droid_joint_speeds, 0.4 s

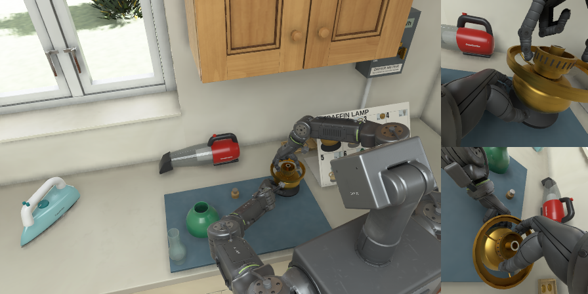R joints 93 38 -108 69 108 -57 -27, 610 -214 128, -16 -21 -96, 58 77 -27, 65, tips 13 1 105, 20 78 105, 5 78 105, -8 34 55, -18 33 50. L joints 63 1 -97 57 15 -21 127, 608 -172 32, 6 -77 -64, -100 -7 -1, 33, tips 16 -8 104, 15 -71 105, 6 -37 61, -9 -34 55, -18 -33 49. Torso joints 834. Base. Camera -164 398 1030, 71 -30 -63, -43 -90 -5

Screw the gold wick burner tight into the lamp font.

[-0.12, -0.18, 0.19, -0.38, 0.16, -0.47, -1.17, 0.20, 0.000, 0.000, 0.000, 0.000, 0.000, 0.000, 0.000, 0.000, 0.000, 0.000, 0.000, 0.000, 0.000, 0.000, 0.000, -0.01, -0.01, 0.00, -0.02, -0.01, 0.01, 0.00, 0.62, 0.000, 0.000, 0.000, 0.000, 0.000, 0.000, 0.000, 0.000, 0.000, 0.000, 0.000, 0.000, 0.000, 0.000, 0.000, 0.005, 0.000, 0.000, 0.000]
